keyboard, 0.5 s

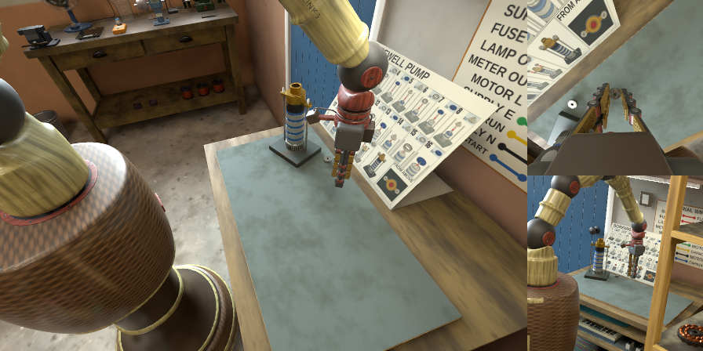R 159 477 443, 1 100 1, -31 1 -95, 22. Base. Camera 555, -5 72 69, 100 8 0

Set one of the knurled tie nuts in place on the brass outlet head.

> a28 r98 w47 x5
